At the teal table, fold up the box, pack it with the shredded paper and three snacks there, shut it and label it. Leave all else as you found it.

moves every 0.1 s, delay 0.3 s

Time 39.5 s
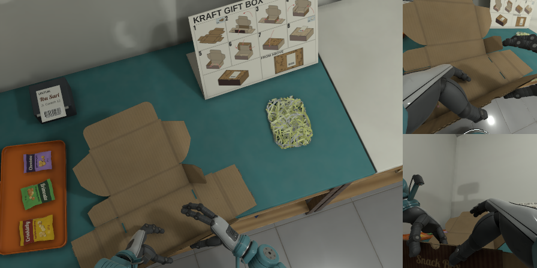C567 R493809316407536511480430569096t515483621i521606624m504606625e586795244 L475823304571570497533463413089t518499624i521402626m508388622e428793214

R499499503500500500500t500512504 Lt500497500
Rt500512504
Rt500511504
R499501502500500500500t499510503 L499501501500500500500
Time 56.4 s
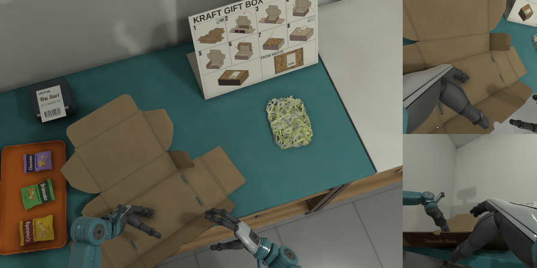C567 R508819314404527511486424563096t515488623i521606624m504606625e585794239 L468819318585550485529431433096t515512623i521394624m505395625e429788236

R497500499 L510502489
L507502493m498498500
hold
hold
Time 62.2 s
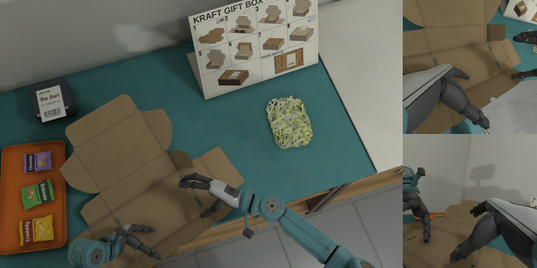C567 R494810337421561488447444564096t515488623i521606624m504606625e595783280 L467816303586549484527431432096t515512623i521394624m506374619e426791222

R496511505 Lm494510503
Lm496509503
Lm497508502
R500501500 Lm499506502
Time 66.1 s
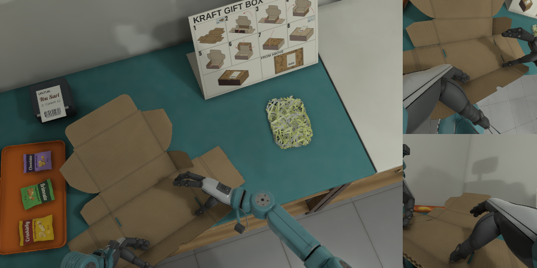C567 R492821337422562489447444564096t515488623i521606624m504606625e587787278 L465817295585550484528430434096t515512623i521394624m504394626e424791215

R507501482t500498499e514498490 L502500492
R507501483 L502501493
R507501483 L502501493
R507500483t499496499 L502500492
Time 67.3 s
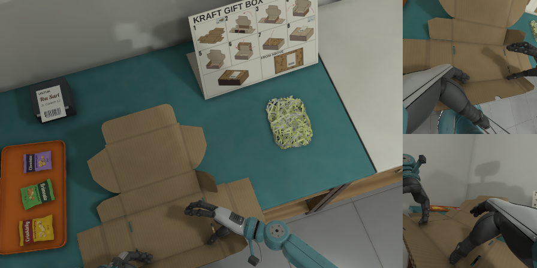C567 R501821317422562488447444564096t515486622i521606624m504606625e601786263 L468817286585550484528431434096t515512623i521394624m504394626e424792206

hold
Rt500501500
Rt500501500
hold
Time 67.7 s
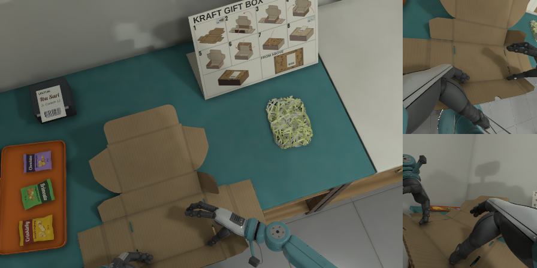C567 R501821318422562488447444564096t515486622i521606624m504606625e601786263 L468818286585550484528430434096t515512623i521394624m504394626e424792206

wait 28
R501498499 L500499502
R505483494500504503500 L500495511
R509469487501509507500 L502492521
R514468479501515511500 L505494525
R518475472502519514500 L507498525
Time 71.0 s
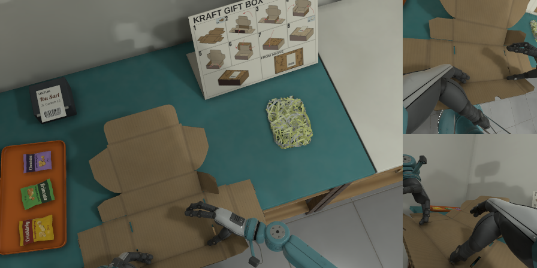C567 R501820317422561489447444564096t515487623i521606624m504606625e603786261 L468817287585550484528430434096t515512623i521394624m504394626e424792208

R519488465505520515500e461507398 L508500524
R517500462508519514500e439499401 L508501525
R511515464510517513500e429493423 L508501525
R504527469510514511500e439494457 L507501524
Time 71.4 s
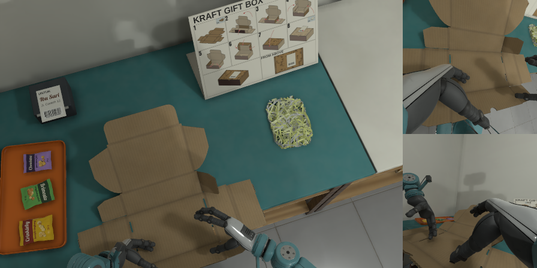C567 R507807308412547509473436572096t515487623i521606624m504606625e599788229 L470815297585549483527430434096t515512623i521394624m504394626e426792219

R494530487506509507500e466503494 L507503522
R486526506e488511518 L507504518
R484513516e496513522 L504506511
R487502517 L501507504
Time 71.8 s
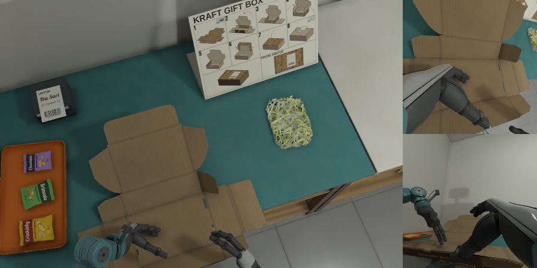C567 R511814295411529534501425566096t515487622i521606624m504606625e576786209 L473816308585549483527430434096t515512623i521394624m504394626e429791229

R492498511
L500501499
hold
hold
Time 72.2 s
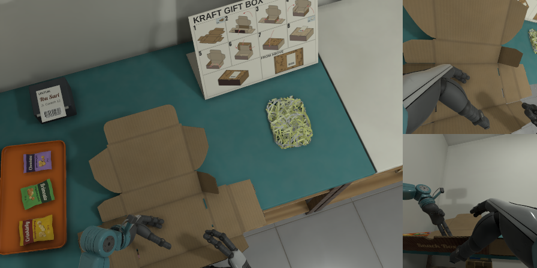C567 R505818301411527535502424565096t515487622i521606624m504606625e574790216 L474818312585549484528430434096t515512623i521394624m504394626e431791231

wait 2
L500501500
L500503500
L500506500
L501507500m500499500
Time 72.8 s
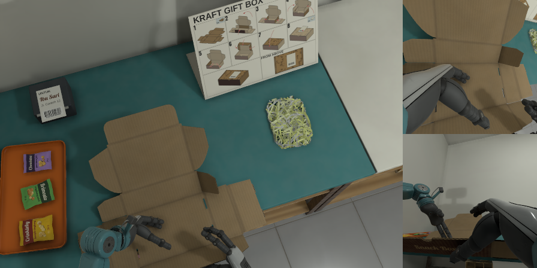C567 R505818302411528535502424565096t515487622i521606624m504606625e574790216 L474818312585550484528430434096t515512623i521394624m504394626e431791231

L501508499m499497499
L502508499m499494499
L502508498m498492499
Lm497490499
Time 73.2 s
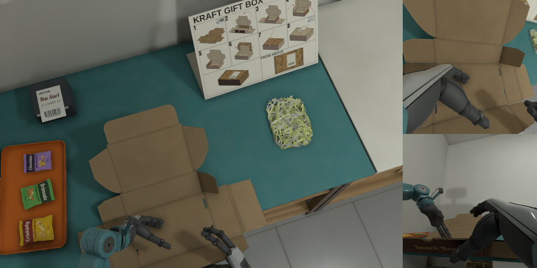C567 R505818301411528535502424565096t515487622i521606624m504606625e574790216 L474820312585550485528431433096t515512623i521394624m506399626e431791231

Lm497488499
Lm496487499
L502507498m496485499
L502508498m495484498
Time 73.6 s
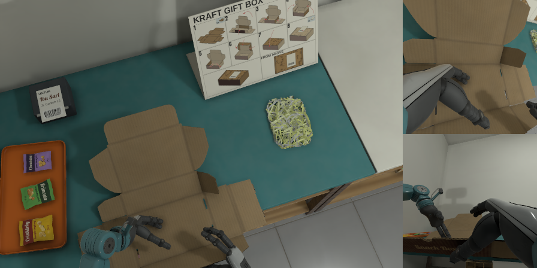C567 R505818301411528535502424565096t515487622i521606624m504606625e574790216 L473820312585551485529432432096t515512623i521394624m506401626e431791231

L502510498m495483498
R500500501 Lm495481497
L503511498m494479496
Lm494478496
Lm493476495
Lm493474494
Lm493473494
Lm493472493
Lm493470492
Lm492469491
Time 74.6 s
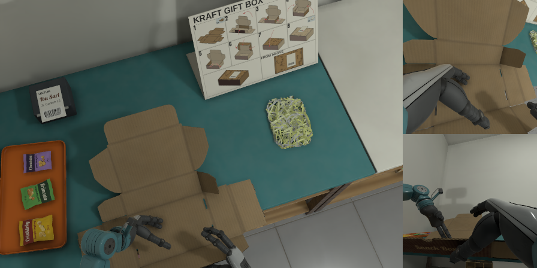C567 R505818301411528535502424565096t515487622i521606624m504606625e574790216 L474820312585551486529433432096t515512623i521394624m504400626e431791230

Lm492468491
Lm492467490
Lm492466489
L501511498
R500499502 Lm492465488
R499493506499498499500 L501512498
R497486511497496498500 Lm493465488
R495483515495495497500 L501511499m493465487
R494484518495495497500 Lm493465487
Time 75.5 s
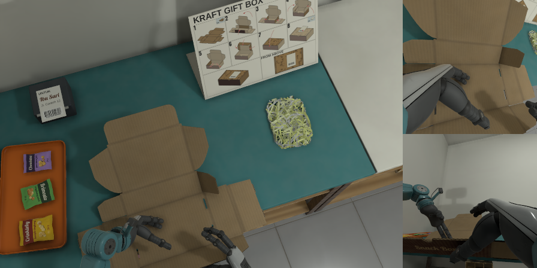C567 R505817302410528534501425566096t515487622i521606624m504606625e575790216 L474820312585551486529433432096t515512623i521394624m504398626e431791230

R493487520496495497500t500501501 L500511499m493465487
R492489521497496496500t500502501 Lm493465487
R491492521497496496500t501504501
R492495519497497497500t501506502 L500511499m493465487
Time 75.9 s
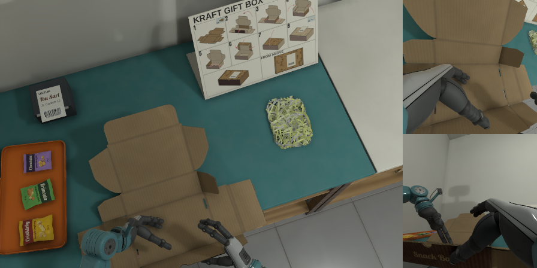C567 R502810308410534525493429570096t515485622i521606624m504606625e584792224 L474819312585551486529433432096t515512623i521394624m504397625e431791230

R495499513498498498500t501508502
hold
R499500503t500510503
hold
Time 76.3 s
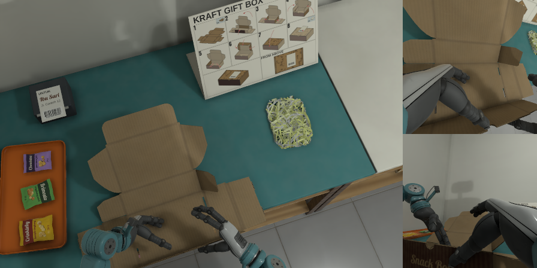C567 R499808314410539520486432572096t515483621i521606624m504606625e589793235 L474819312585551486528433432096t515512623i521394624m504395625e431791230

Rt499508502
Rt499509502
Lm492468488
hold
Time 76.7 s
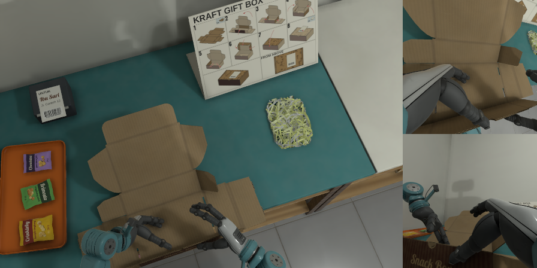C567 R499808315410540519485432572096t516486622i521606624m504606625e589793235 L474819312585550486528433432096t515512623i521394624m504394625e431791230

Rt499505500
Rt499504500
hold
Rt498504501
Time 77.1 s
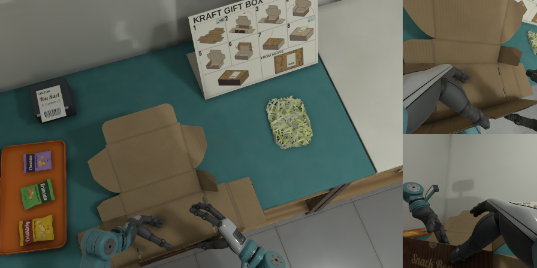C567 R499808315410540519485432572096t516490623i521606624m504606625e589793235 L474819312585550486528433432096t515512623i521394624m504394625e431791230

Lm492469488
hold
hold
Lm492469489
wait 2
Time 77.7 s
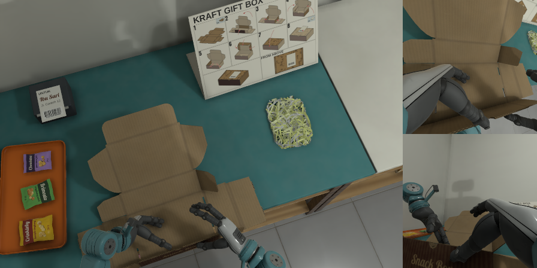C567 R499808315410540519486432572096t516489623i521606624m504606625e589793235 L474819312585550486528433432096t515512623i521394624m504394625e431791230

Lm492470489
Rt498504501
hold
hold
Rt497504500
hold
hold
Lm491471490
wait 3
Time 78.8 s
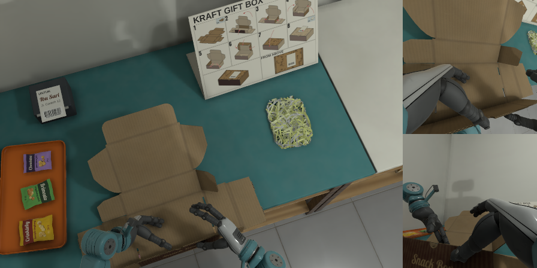C567 R499808315410540519486432572096t515490622i521606624m504606625e589793235 L474819312585550486528433432096t515512623i521394624m504394625e431791230

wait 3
Lm491472490
R499502504
R498502508e500501508 Lm491472491
R497502510
hold
R499501504
hold
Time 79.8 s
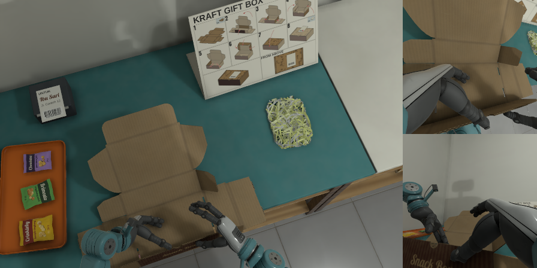C567 R498808317410540519486432572096t515490622i521606624m504606625e589793238 L474819312585550486528433432096t515512623i521394624m504395625e431791230

hold
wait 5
L500512498497500500500
L501513496500501503500
L502513495502502505500m492472491
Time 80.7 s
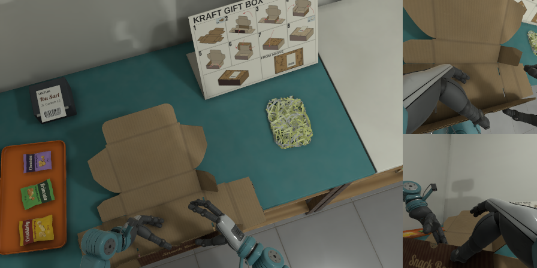C567 R498808317410540519486432572096t515490622i521606624m504606625e589793238 L474819312585551486528433431096t515512623i521394624m504395625e431791230

L501513495503503505500
L501513495504503505500
L501513495504502505500
Rt498503500 L501514495503502506500
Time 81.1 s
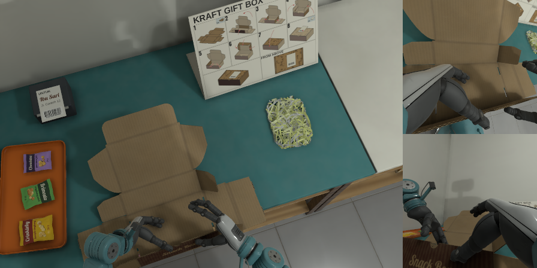C567 R498808317410540519486432572096t515490622i521606624m504606625e589793238 L475820311581558488531441425096t515512623i521394624m504394625e431792228

L501514495503502506500
L500514495504502505500
Rt499502501 L500514495504503505500
L500514497502502505500m491476491
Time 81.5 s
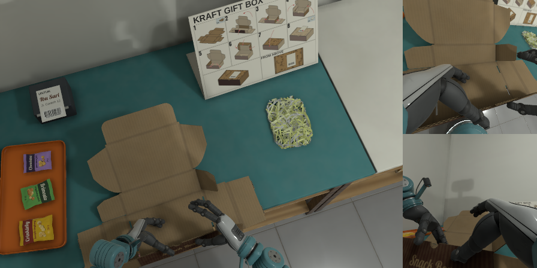C567 R498808317410540519486432572096t515491622i521606624m504606625e589793238 L476821309575566493534453418096t515512623i521394624m505392625e431793224

Rt500501501 L499513498m491480492
Lm491481493
Lm490483494
Rt500502500 Lm490484494
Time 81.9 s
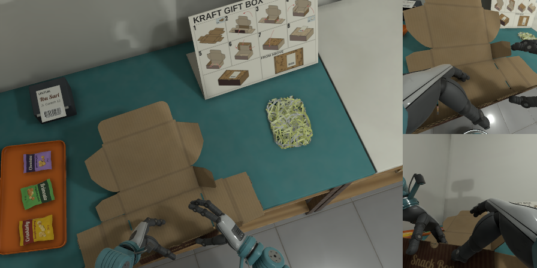C567 R498808317410540519486432572096t515491623i521606624m504606625e589793238 L476822308571570496534461414096t515512623i521394624m505388624e431793220

Lm490485495
Lm490486495
Lm490487496
L498512499m490488496
L498512499m490488497
L498513499m490489497
Lm490490498
hold
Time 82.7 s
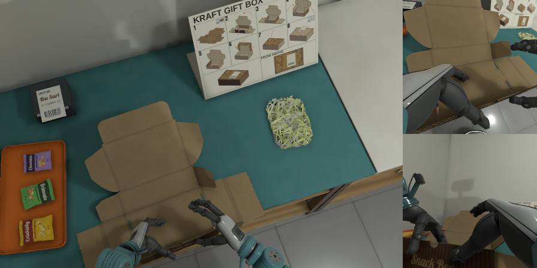C567 R498808317410540519486432572096t516491622i521606624m504606625e589793238 L476822309571570497534462414096t515512623i521394624m505390624e431793220

Lm490490498
L498513498m490490498
Lm490491498
L499513498
L499514498m489491498
Lt501500500
Lm489491499
Lm489491499
Lm489491499
Lt500499500m489491498
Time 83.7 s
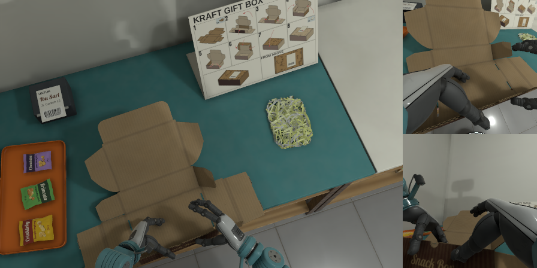C567 R498808317410540519486432572096t516491622i521606624m504606625e589793238 L476823310571571498535463414096t516512623i521394624m505393625e431793220

hold
Lt499499500
Lt499500500
Lm488491498
L499514496
hold
hold
Lm488492498
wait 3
L499515496
hold
hold
L499514496t500494502i500507501m494499500
Rt500502500 L499513496i500509501m498505500
Lm499506501
L500511496t499496501m498507501
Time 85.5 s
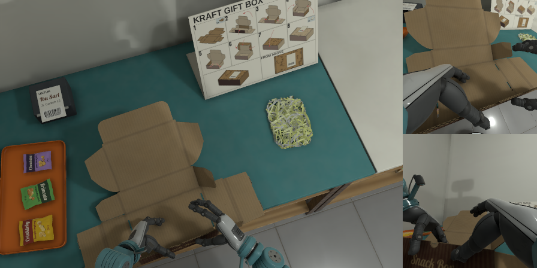C567 R498808317410540519486432572096t515491622i521606624m504606625e589793238 L475823310571571498534463414096t516512623i521398625m505394625e430793220

Rt500498501 Lm497508501
Rt500496501 L501511496t498497501
Lt498490502i500506501m496503501
Rt500498500 L501510497t498475504i500515501m496506502
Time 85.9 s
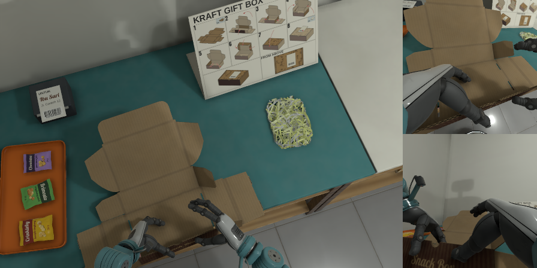C567 R498808318410540520486432572096t516492623i521606624m504606625e589793238 L475823310571570496535461415095t517510624i521403625m508398624e430793221

Lt499461503i499523501m496511502
L501511496t499468502i499517500m496510502
L501511496t499482498i500509499m497509501
Lt499495497m497506500
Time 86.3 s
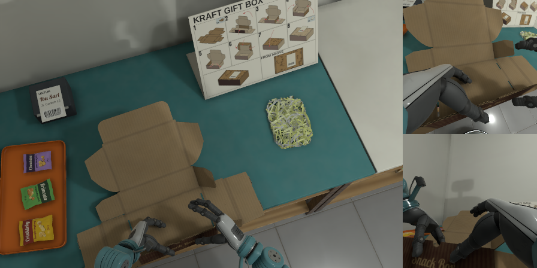C567 R498808318410540520486432572096t515488623i521606624m504606625e589793238 L475824310571570496535460415068t517493627i521417626m508403625e430793221

L500510498t499501497i500497499m497504500
L500509498i500498499m497504500
L500509497t498493498i500507499m497511501
Lt498492499i500507500m497509501
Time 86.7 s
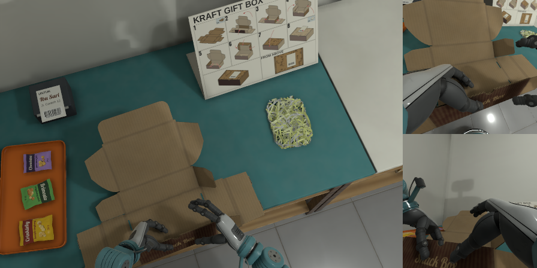C567 R498808318410540520486432572096t515488623i521606624m504606625e589793238 L475825309571570495534460415052t517485625i521425625m507414624e431793220

Lt498493499i500504500
Lt498496500
Lm498499501
Lt498496500i500499501m499499501
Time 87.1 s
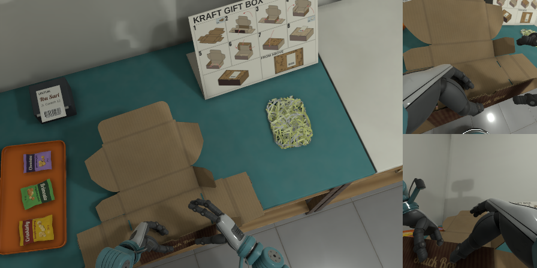C567 R498808318410540520486432572096t515488623i521606624m504606625e589793238 L476826309571570495534459415044t517486624i521430625m506423624e431793220

L500506497t498498500i500495501m499496501
L500505496t499503500i500488501m499492501
L500505495t499506500i500485500m499490501
L501504495t499506500i500488500m498490501
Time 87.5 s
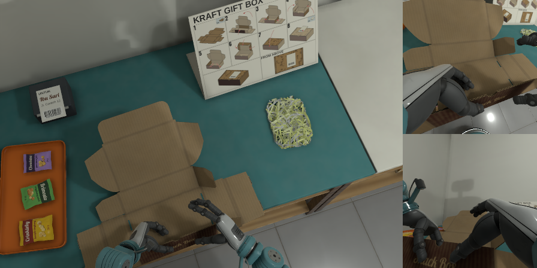C567 R498808318410540520486432572096t515488623i521606624m504606625e589793238 L476826309571570495534459415048t516488625i521427626m506423624e431793220

L501504496t499505499m498489501
L501504496m498490501
L500504496m497490502
L500504496m497490502
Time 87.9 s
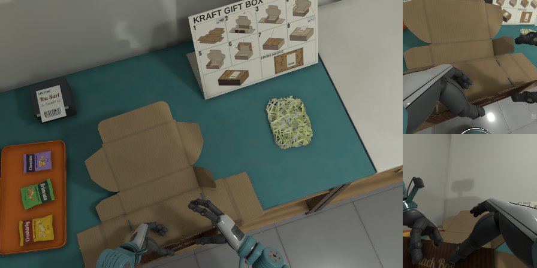C567 R498808318410540520486432572096t515488623i521606624m504606625e589793238 L476825307571570495534459415065t515495624i521413626m506417624e431793219

Lm496491502
hold
L500506498t500499500m495492501
Lt500498501
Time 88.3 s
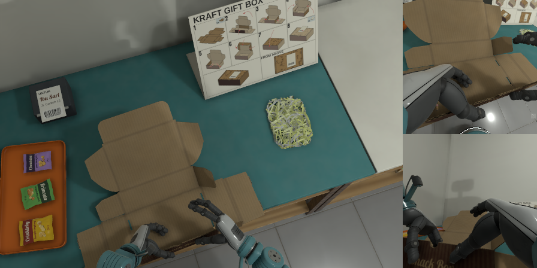C567 R498808318410540520486432572096t516488623i521606624m504606625e589793238 L476825307571570495534459415068t515496624i521413626m506413625e431794218

Lm495492501
L499508498m495492501
Rt499500500 L499509498t501498501
L499510498t501497500m495491501
Lt501495500i500501500m499499501
Lt501489500i500505500m499503501
Lt501483499i500509499m500505500
Lt500489500i500506500m499503501
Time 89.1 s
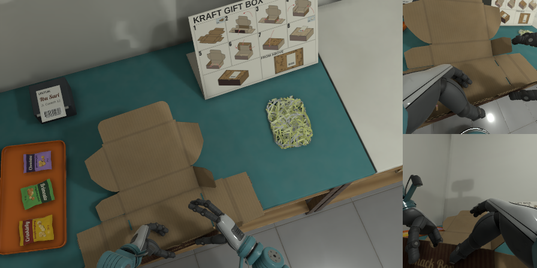C567 R498808318410540520486432572096t515487623i521606624m504606625e589793238 L477825307571570495534460415066t515494624i521413626m505414625e431794218

Lt499492499i500505499m498505500
L500507497i500503500m498505501
R500501501 Lt499497500i500502500
R498501505 Lt499501500i500498500m499499501
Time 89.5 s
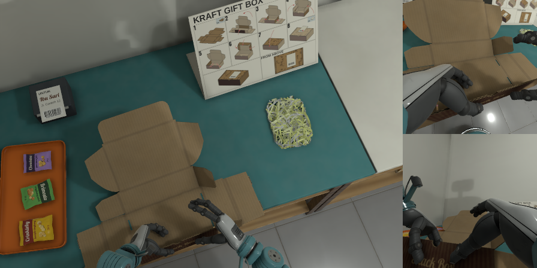C567 R498808318410540520486432572096t515488623i521606624m504606625e589793238 L476825307571570495534460415049t516484624i521421625m506419624e431794218

R497500508 L500506497t499507500i500493500m499493501
Lt499509500i500491500m499490501
L501505497t500509500m498489501
Rt499503501 Lt500505500i500496500m498488501
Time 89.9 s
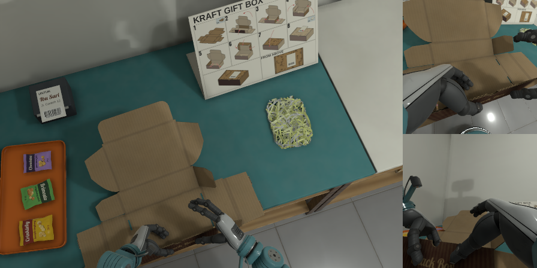C567 R497808319410539520486432572096t515487623i521606624m504606625e588794240 L476826307571570495534459415047t516484624i521422625m506423624e431794218

Lm498487502
Lm497486502
Rt499504501 Lm497485502
Lm496484502
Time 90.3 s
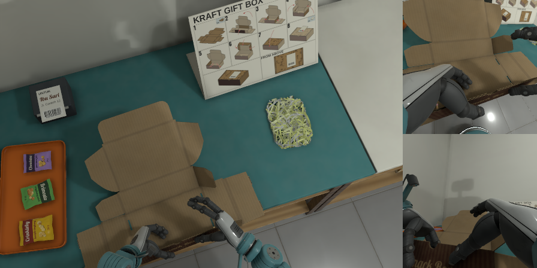C567 R497808319410540519486432572096t516486622i521606624m504606625e588794240 L477825306571570495534459415062t515493624i521413625m506420624e431794218

Lm496483502
Rt498504501 Lm495482502
L499507499m495481501
Rt498505501 Lm495480501
L499509499498500500500m495479501
Lm495479501
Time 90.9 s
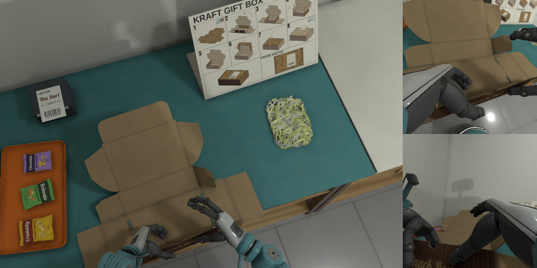C567 R497808319410540519486432572096t516486622i521606624m504606625e588794240 L477825306571570495534459415063t515493624i521413625m504418624e431794218

Lm495478501
Rt499505501 Lm495477501
hold
L498510499m495476501
Lm495475500
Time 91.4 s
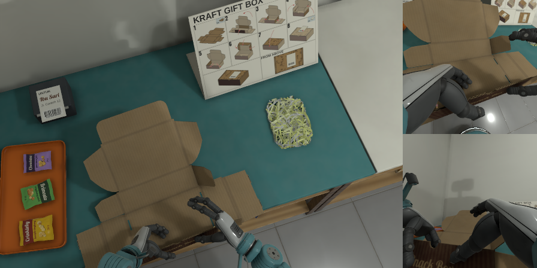C567 R497808319410540519486432572096t515488623i521606624m504606625e588794240 L477825306571570495534460415064t515494624i521413625m504417625e431794218

hold
Lm495474500
Lm495473500
Rt499503500
L498509499m495472500
Rt499503500 Lm495471499
hold
Rt499503501 Lm495472499
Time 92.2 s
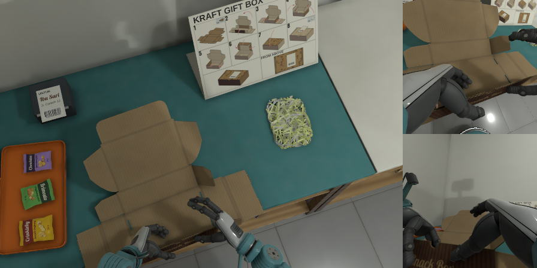C567 R497808319410540519486432572096t515491623i521606624m504606625e588794240 L477825306571570495534460415065t515494624i521413625m504415625e431794218

L498510500m495472499
R499501502 Lm495472499
hold
Lm495471498
Rt499503500 L498509500
Rt499502500
hold
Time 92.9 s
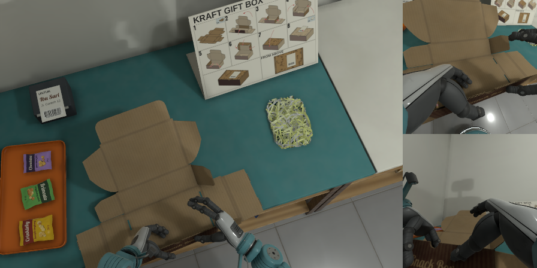C567 R497808319410540519486432572096t515491623i521606624m504606625e588794240 L477825306571570495534460415065t515494624i521413625m504414625e431794218

hold
R506501498500499501500t500502500
R514501495501498502500
R523502497502497502500
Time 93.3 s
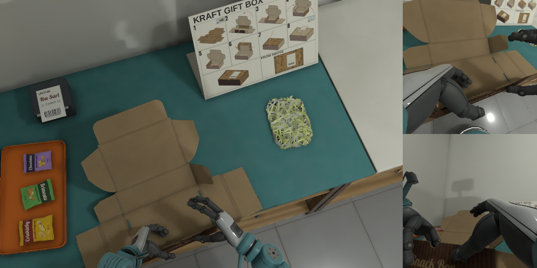C567 R497808319410540519486432572096t515491623i521606624m504606625e588794240 L477824306571570495534460415066t515494624i521413625m504412625e431794218

R529504501501497501500e511495495 Lm496474499
R537507510497494499500t500497500
R541509518494491496500t500496500
R535508526491486493500t500496500e536484544
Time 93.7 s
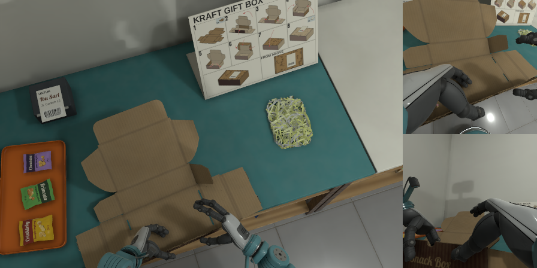C567 R505808318409537517485431570096t515492623i521606624m504606625e592792238 L477824306571570495534460415067t515494624i521413625m504412625e431794218

R522507530491484491500 Lm495475499
R502504532496486491500
R484500531501489493500 L498509500t500499501
R470499524504490494500
